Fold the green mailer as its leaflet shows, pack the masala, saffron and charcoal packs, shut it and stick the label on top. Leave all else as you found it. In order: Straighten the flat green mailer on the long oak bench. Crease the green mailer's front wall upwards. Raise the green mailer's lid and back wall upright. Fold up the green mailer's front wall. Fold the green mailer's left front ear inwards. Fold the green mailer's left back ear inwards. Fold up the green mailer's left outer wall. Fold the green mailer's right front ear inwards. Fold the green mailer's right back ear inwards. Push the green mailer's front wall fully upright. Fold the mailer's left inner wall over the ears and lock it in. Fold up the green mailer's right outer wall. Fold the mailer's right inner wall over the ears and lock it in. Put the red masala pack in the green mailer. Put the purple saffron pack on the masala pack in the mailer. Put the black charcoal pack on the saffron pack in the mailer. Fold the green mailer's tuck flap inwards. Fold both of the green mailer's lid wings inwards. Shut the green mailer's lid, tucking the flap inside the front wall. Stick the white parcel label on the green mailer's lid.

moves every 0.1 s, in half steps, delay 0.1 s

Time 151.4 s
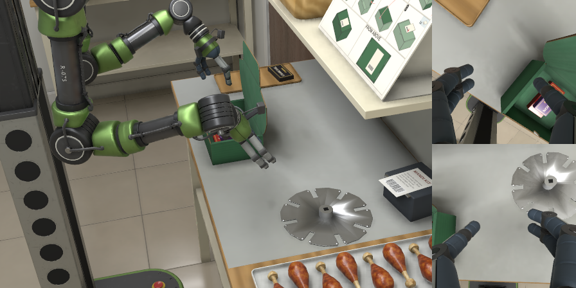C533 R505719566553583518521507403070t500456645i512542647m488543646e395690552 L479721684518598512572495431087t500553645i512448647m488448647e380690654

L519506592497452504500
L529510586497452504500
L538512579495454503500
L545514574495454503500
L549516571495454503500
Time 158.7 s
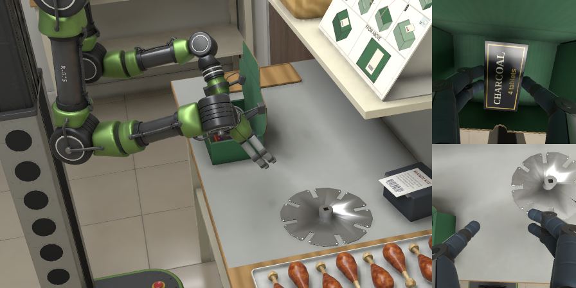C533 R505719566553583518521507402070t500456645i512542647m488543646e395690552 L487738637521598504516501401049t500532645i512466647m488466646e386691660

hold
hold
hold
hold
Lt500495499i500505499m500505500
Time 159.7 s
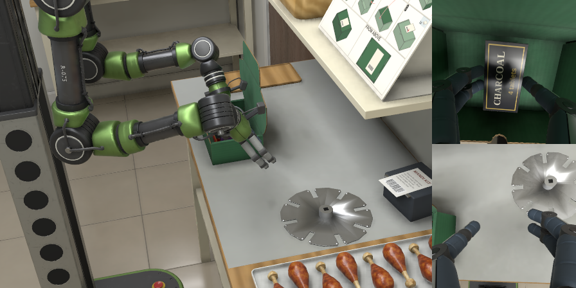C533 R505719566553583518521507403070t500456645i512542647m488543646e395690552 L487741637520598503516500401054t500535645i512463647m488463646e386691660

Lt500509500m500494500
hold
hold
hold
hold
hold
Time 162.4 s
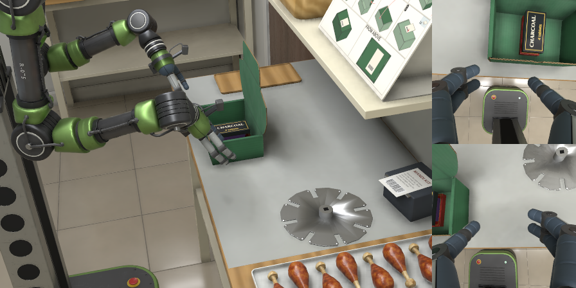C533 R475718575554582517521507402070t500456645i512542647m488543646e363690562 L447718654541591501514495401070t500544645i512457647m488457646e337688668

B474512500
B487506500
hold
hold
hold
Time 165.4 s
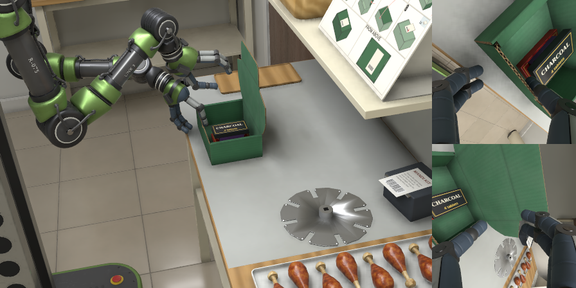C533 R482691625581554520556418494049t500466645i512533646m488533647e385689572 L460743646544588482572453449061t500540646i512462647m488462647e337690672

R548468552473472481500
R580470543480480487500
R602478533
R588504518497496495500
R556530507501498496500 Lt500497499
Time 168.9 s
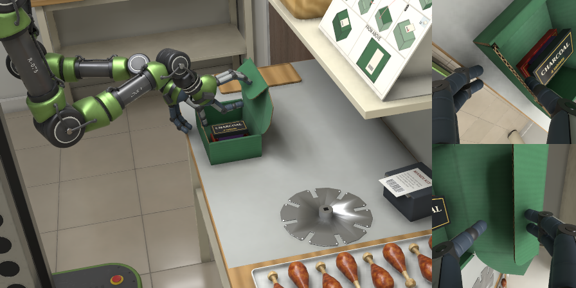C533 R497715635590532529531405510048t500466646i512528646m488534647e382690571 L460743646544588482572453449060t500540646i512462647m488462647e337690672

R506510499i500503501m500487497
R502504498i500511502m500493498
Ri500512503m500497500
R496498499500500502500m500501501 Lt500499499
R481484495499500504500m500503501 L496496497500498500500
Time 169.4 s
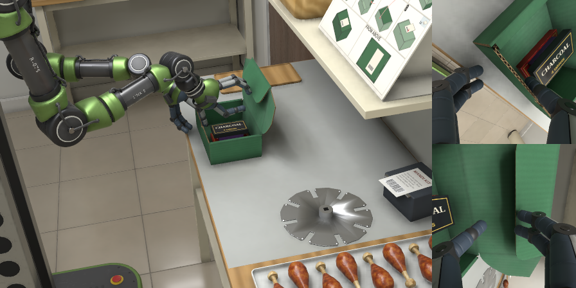C533 R498717635590533529532406511043t500466646i512529646m488522644e383689571 L460743647544588482572453449060t500540646i512462647m488462647e337690672

R459464491497500508500i500502500m500505502 L497488495500496500500
R435436488496500512500m500506502 L495466495
R421420485495500515500m500507502 L494448497t500498500
R417428485496500514500m500506501 L487446508
R421448485496500512500m500505500 L481456519t500500501
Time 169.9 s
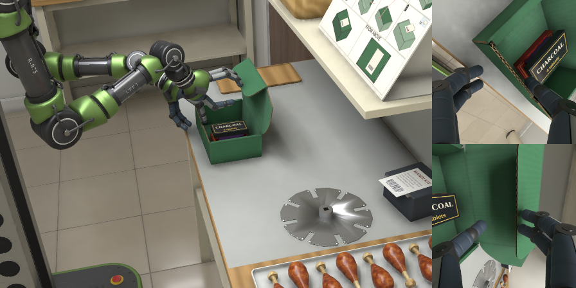C533 R489708634587539529537408513048t500466646i512533647m488528647e379690569 L460739646544588482573453450060t500539645i512462647m488462647e336689672

R425466486496500510500 L475468528
R433474487497500508500 L475474528
R451484490 L482482521
L488490510
R490498498500500502500
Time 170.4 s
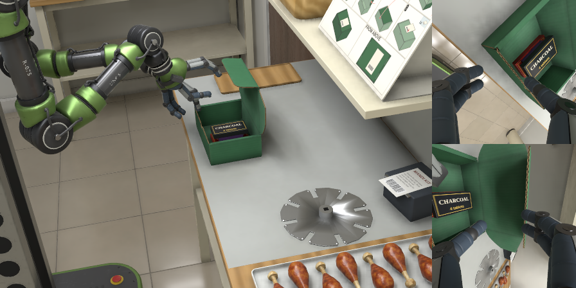C533 R474701631584546528544411515050t500466646i512533647m488533647e374691565 L456731651544588482573453450060t500539646i512462647m488462647e331689671

R498498500 L498498500
hold
R498498500
R499500494508502503500t500499500i500501500m500501500 L501494504505504493500t500497500i500502500m500502500
R503504482521506507500 L508486513513512482500t500488498i500509499m500509499
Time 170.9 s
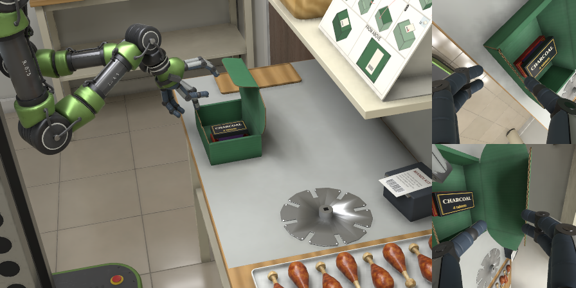C533 R473700631584547527544412515050t500466646i512533647m488533647e374691565 L455731651544588482573453450060t500539646i512462647m488462647e331688671

R509508471534510514500 L513480520521518473500t500497500i500503500m500503500
R512508465542514515500 L516476525525522470500t500487497i500511498m500511498
R512510465544514517500 L516474525527524468500t500503500i500499500m500499500
R512510465544514517500 L518474527528524466500t500504501
R512510465544514517500 L516474525528524466500
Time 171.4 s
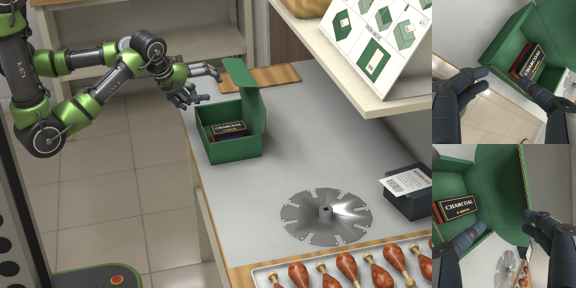C533 R475702625582548533553416489052t500465646i512534647m488534647e370691562 L459727656559580488555450433043t500530644i512470646m488470646e330688669

R512510465544514517500 L516474527528524466500
R512510465544514517500 L518474527528524466500t500501500
R512510465542514515500 L518474527528526466500
R512510465542514515500 L518476527528526466500
R512510465544512515500 L518476529528526466500
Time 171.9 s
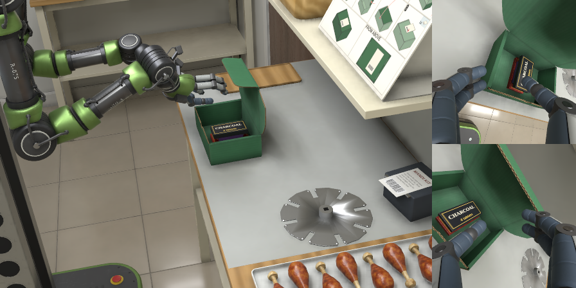C533 R478704619579546539560430461052t500465646i512534647m488534647e367691561 L463722661574567491532454417051t500535646i512467646m488467646e331688667

R512510465544512517500 L518474529528524466500
R512510465544514517500 L518474529528524466500
R512510465544514517500 L518476529525524468500
R512510465544514517500 L520474529525524468500
R512510465544514517500 L526476530525526468500
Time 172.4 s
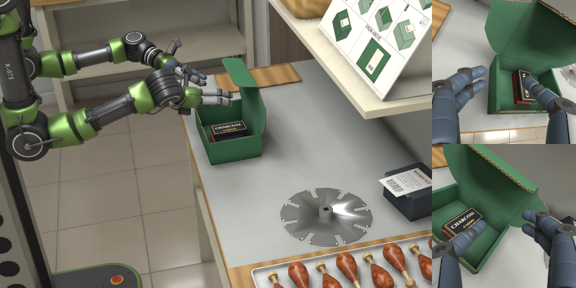C533 R481707612578543546562455436052t500465646i512534647m488534647e365691561 L467716668586549488505467406051t500535646i512466646m488467646e336689666

R510510465542514517500 L531476533523528467500
R512510465542514517500 L551480538517532470500
R514510466544514517500 L578484545508538477500
R520512467544512517500 L600488544498536486500
R528512466544508517500 L609490538495530493500
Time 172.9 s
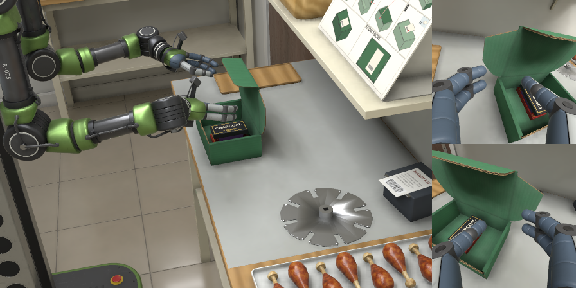C533 R484709604578537551558490419052t500465646i512534647m488534647e365691562 L479712675591531471475483405051t500535646i512466646m488467646e358691674

R549508471540498515500 L594494509494520497500
R579504476535486512500 L562496469
R601498488525478508500 L531496448
R609496501517476505500 L511498459
R587494524510482504500
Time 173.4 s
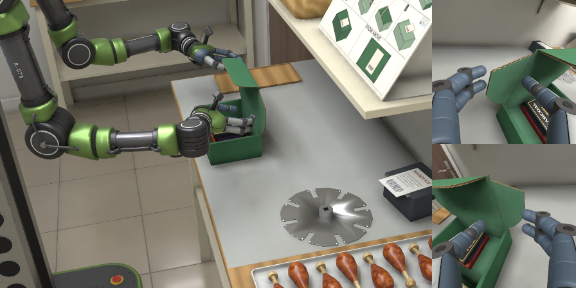C533 R499711600570529565563516424052t500465646i512534647m488534647e388689560 L494711673587528460464481409051t500535646i512466646m488467646e372688679

R546496554
R513496561
R495498544
hold
hold
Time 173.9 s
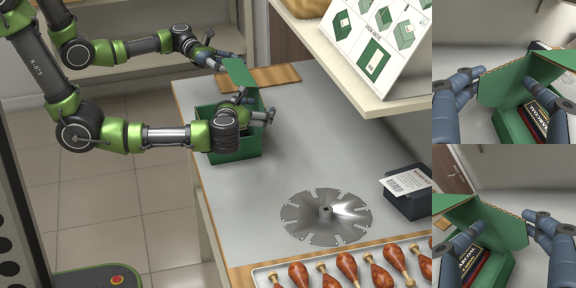C533 R507710609566528570567519429052t500465646i512534647m488534647e396687561 L495711672587528460464481409051t500535646i512466646m488466646e372688679

L498498498
hold
R498498502498502500500 L498498498502498500500
R492500509494514499500 L497500491506486503500
R487500516488530498500 L496502485510472504500
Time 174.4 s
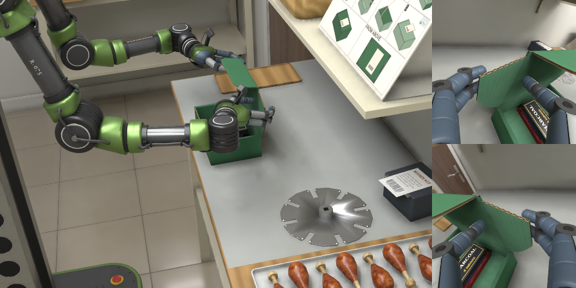C533 R507711609567529569567519428052t500465646i512534647m488534647e395687561 L495711672588528461465481408051t500535646i512466646m488466646e371689678

R485500520486542496500 L493502479514460502500
R483500520485544495500 L491500478516456503500
R484500514486540496500m500499500 L491500482514460502500
R484500510488536496500m500497500 L490500486512466502500
R487502508490532496500m500495500 L492500489510468502500
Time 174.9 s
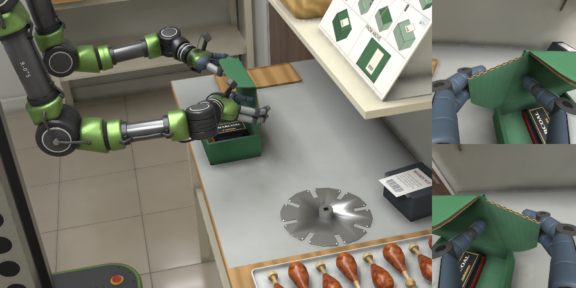C533 R505711612583533545544509411054t500465646i512534647m488538647e379690563 L494712669594533489491490401053t500535646i512466646m488462646e358691672

R487502508490530496500m500494500 L492500489510470502500m500505500
R487500508490530498500 L490500488510470500500
R485500508490530498500m500493499 L490500488512472500500t500499500m500502500
R485500508490528498500i500499499 L490500488512472502500t500495499i500503500m500503500
R487502508490528496500m500494499 L490502486510472502500t500492499i500506500m500506500
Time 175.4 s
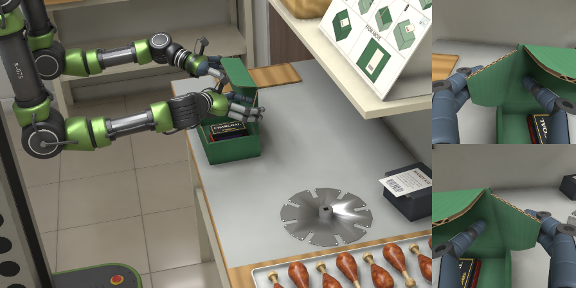C533 R503712612591534523523502403053t500465646i512535647m488536647e371691562 L492712668593534511513498401053t500535645i512465646m488463646e351691671

R489500508490526496500i500499500m500494500 L492500487510472502500
R488502510490526498500i500499500 L492502487510474502500
R488500510490526498500 L492502487510474502500t500507501i500498500m500501500
R486500512490526498500 L492502487510474502500
R486502514490528498500 L491502480510472502500i500497500
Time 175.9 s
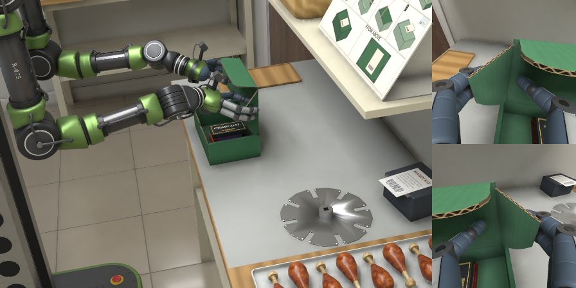C533 R501713613594534504506495400052t500465646i512534646m488533647e369691562 L491713666589534530530505405044t500529645i512468646m488467647e349691671

R483500520490526496500m500497500 L492502476510474502500
R480498523498510498500m500498500 L491498470502492500500
R478496525506486501500i500500501m500499500 L489496470494514499500
R476496523512468502500 L484494471488532498500
R476494521514460502500 L484494475486540496500i500501500
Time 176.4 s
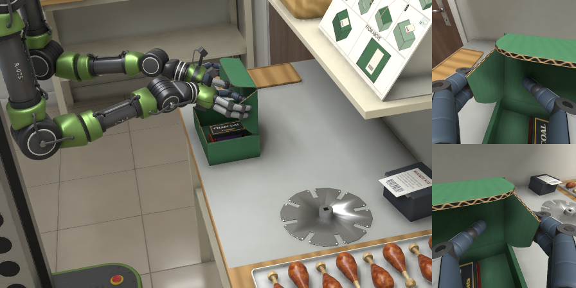C533 R497713617594533493495492400051t500465646i512534646m488533647e368691561 L489713661585534540540508409053t500535646i512464646m488465647e349691671

R481492517512466500500m500497499 L490492476486534496500
R487490516510474500500i500500499 L495492481490524496500i500502500m500504499
Ri500499499 L498494486494514497500m500505499
Rm500496499 Li500503500
R497496504 Lm500505500
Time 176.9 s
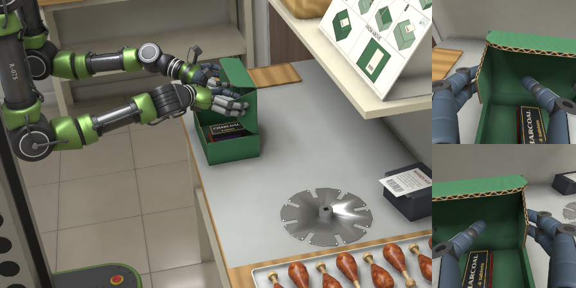C533 R494712621593534516517499402053t500465646i512536647m488535647e366691560 L487712657592534518520500402054t500535646i512464647m488464647e346691671

Ri500497499 Li500504500
Lm500505500
hold
Ri500497500
hold
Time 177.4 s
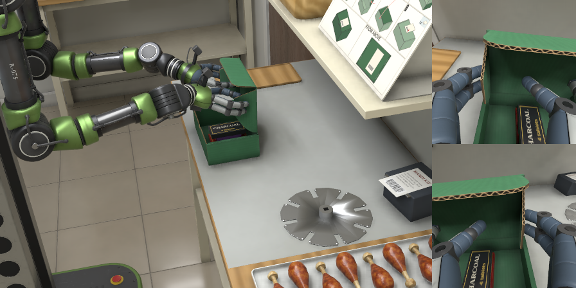C533 R494712621593534517518500402052t500465646i512535646m488534646e366691560 L487712656592534517518500402052t500535646i512466647m488466647e346691671

Rt500505500i500499500m500499500 Lt500495500i500501500m500501500
Ri500501500m500500501
Rt500505500 Lt500495500m500501500
Rt500506500 Lt500495500m500501500
Rt500506500m500499500 Lt500495500m500501500
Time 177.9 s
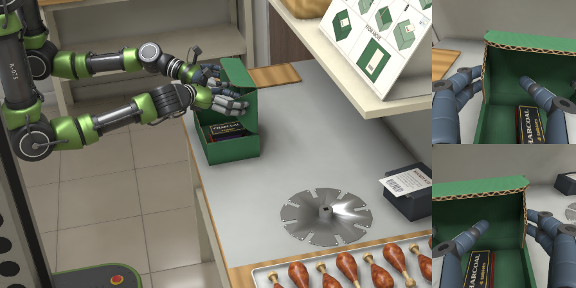C533 R494712621593534517518500402049t500471646i512537647m488536647e366691560 L487712656592534517518500402047t500530646i512465647m488466647e346691671

Rt500506500m500499499 Lt500495500
Rt500506500i500499500 Lt500495500
Rt500506500i500499500 Lt500495500
Rt500506500i500499500m500499500 Lt500495500
Rt500506500m500499500 Lt500495500
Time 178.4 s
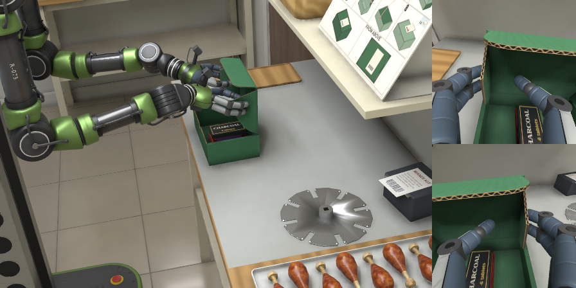C533 R494712621593534517518500402040t500480646i512537647m488537647e366691560 L487712656592534517519500402039t500522646i512465647m488465647e346691671

Rt500506500i500499500 Lt500495500
Rt500506500m500499500 Lt500495500m500501500
Rt500506500i500499500 Lt500495500
Rt500506500 Lt500495500
Rt500506500 Lt500495500i500501500
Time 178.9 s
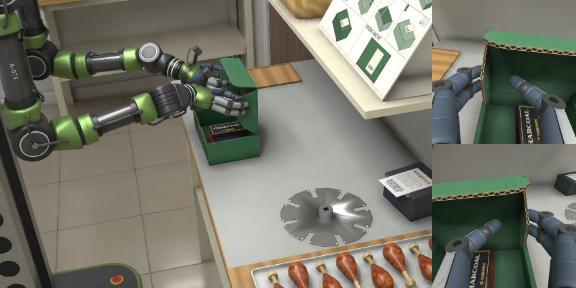C533 R494712621593534517518500402032t500488646i512538647m488537647e366691560 L487712656592534517519500402033t500515646i512465647m488465647e346691671

Rt500506500m500499500 Lt500495500
Rt500505497i500495499m500495499 Lt500495500
Rt500512493i500487498m500487498 Lt500495500
Rt500520486i500479495m500479495 Lt500498499i500502499m500502499
Rt500520486i500478495m500478495 Lt500492495i500509498m500509498
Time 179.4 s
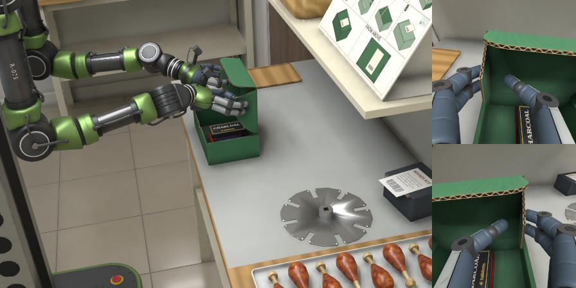C533 R494712621593534517518500402015t500500641i512533646m488532646e366691560 L487712656592534517519500402026t500508646i512464647m488465647e346691671

Rt500514491i500480495m500481495 Lt500483490i500518496m500518496
Rt500511495i500483496m500483496 Lt500477484i500526493m500524493
Lt500484489i500521494m500517495
Rt500511494i500483495m500483495 Lt500488494i500521495m500516496
Rt500513493i500481494m500481494 Li500520494m500517496
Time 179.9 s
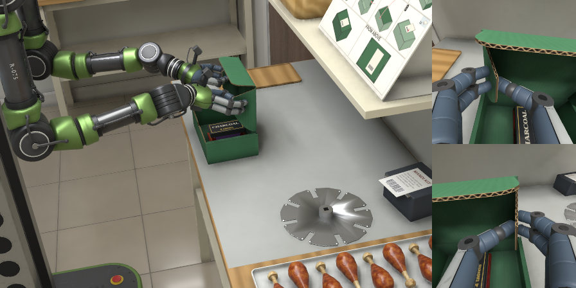C533 R494712621593534516518499402000t500509638i512525645m488524645e366691560 L487712657592534518519500402002t500494637i512473645m488476644e346691671

Rt500513492 Lt500489494i500521494
Ri500480494 Lt500487492i500522493m500518494
Rm500480493 Lm500519494
hold
hold
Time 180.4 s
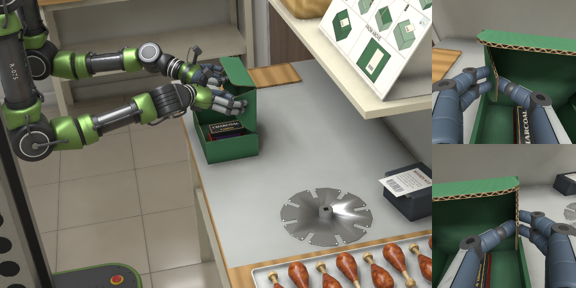C533 R494712621593534516517499402000t500510638i512526646m488525646e366691560 L487712657592534518519500402001t500493639i512473646m488476645e346691671

Lt500487492
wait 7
R494500499 L494498499
R487506490502496498500 L485502504501504496500
R478512484503496494500 L474508508501504494500i500522493m500520493
R468518483503494492500 L465516505500506490500
R460526485504494490500 L460524498500506488500
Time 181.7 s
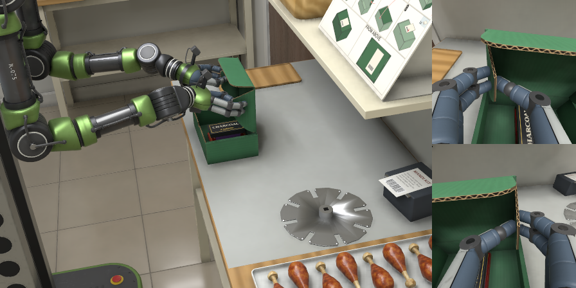C533 R493713619593532517518500402000t500510638i512525646m488525646e364691560 L486713657593533517518500402000t500493639i512474646m488477645e344690671

R455532489504494490500 L459530493500506488500
R457540491504494490500 L459536493502506488500
R459548491504492488500 L461544494500508488500
R461552490506492489500 L462548494500508488500
R467552489506492491500 L468548497500508490500
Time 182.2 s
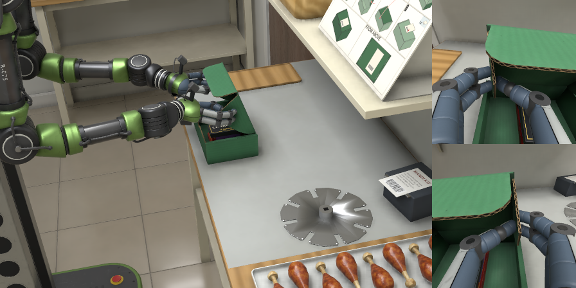C533 R484719617595522522523500403000t500510638i512524645m488525646e356690557 L476719657596523513514499401000t500493639i512476645m488478645e336689672

R476546488503494494500 L476542500501506492500
R486538488503496496500 L483532503501506494500t500486491i500518495
R492528489i500484495m500480493 L491522505
R495520491502498500500 L495514503t500485490m500519493
Rt500515489
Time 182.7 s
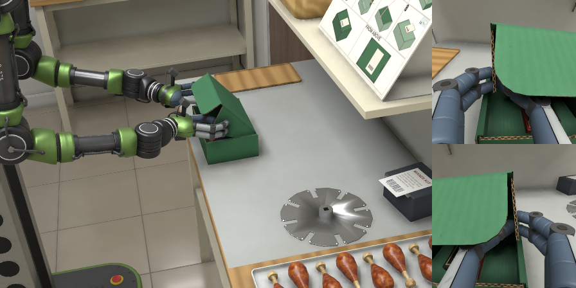C533 R480725615595517526526501403000t500509639i512523645m488523646e355689557 L472726657598517510511499401000t500494640i512478644m488479645e334689671

hold
hold
Rt500513491i500488497m500484495 Lt500484489i500515496m500519492
R501508494t500506496i500495499m500493498
R501508492t500499500i500501500m500501500
R500508490t500498500i500502500m500502500
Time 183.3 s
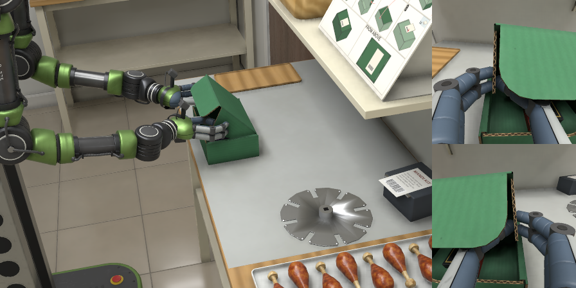C533 R480726615595516526526501404000t500508640i512523645m488523646e355689557 L472727658598517510510499401000t500494640i512479644m488479645e334689671

R494506489t500498500i500503500m500503500
R480504487t500497500i500504500m500504500 L500500498
R444502483t500480502i500511501m500510500
R408500481t500469503i500512501m500511500
R383494481500500502500t500469503i500508501m500506500
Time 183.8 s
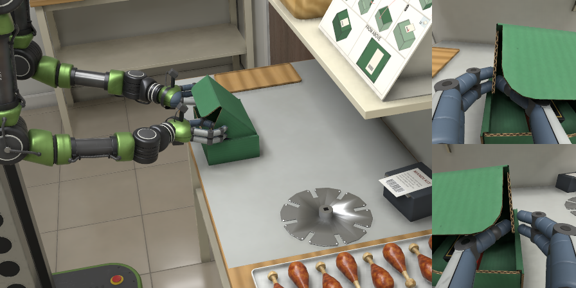C533 R475727612595517526526501404019t500494642i512531645m488531646e348688554 L472727657598517510510499401000t500494640i512479644m488479645e334689671

R380484489499500504500t500482503i500501501m500501501
R404454507498502510500t500494502i500497501m500496501
R433424528495502517500t500499501i500495500m500494500
R465404543497502520500i500494500m500494500
R484400548497504520500i500495500 Lt500483489i500514497m500520492
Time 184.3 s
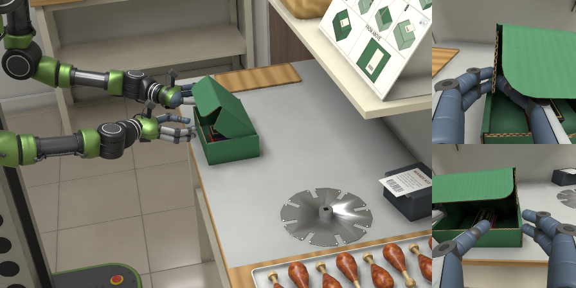C533 R456721612594523526526501403044t500471645i512533647m488532647e335682544 L472726657598517510510499401000t500494640i512479644m488479645e334689671

R507406556497504518500
R532414566497504516500
R553426573498502514500
R568436580498500514500
R575458577500490514500
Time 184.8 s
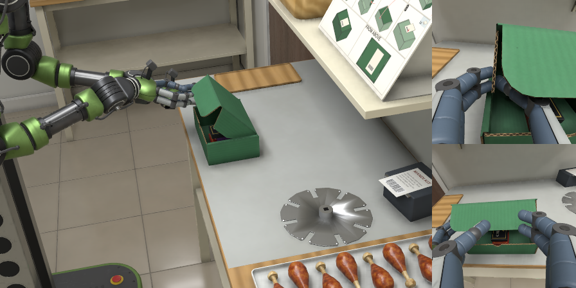C533 R459701627590536523524502403040t500471645i512528646m488528647e348687545 L472726657598517510510499401000t500493640i512479645m488479646e334689671

R578488567502478514500
R574518554504466515500
R570534546506460513500
R554538531506466511500
R532534517505478507500
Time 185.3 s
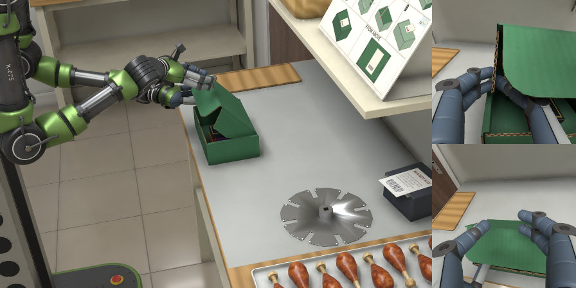C533 R475702640580545540542507409040t500471645i512528646m488528647e365691559 L472726658598517510510499401000t500493640i512479645m488479646e334689671

R511528506
R502520502
R498514500
hold
Lt500483487i500513496m500521490
